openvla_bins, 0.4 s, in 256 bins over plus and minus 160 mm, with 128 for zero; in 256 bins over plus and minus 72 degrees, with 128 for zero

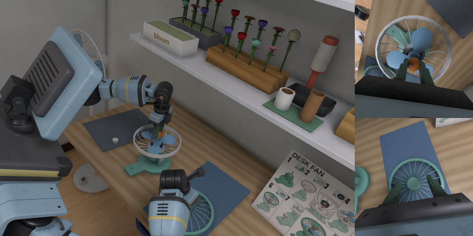R 52 295 1073, 31 47 83, 67 51 -54, 66. L -85 66 1246, -15 81 56, 48 -44 76, 28. Base. Camera 967, 14 -80 -58

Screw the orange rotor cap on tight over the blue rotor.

128 128 128 128 128 128 153 127 132 131 128 128 128 1 128 128 128
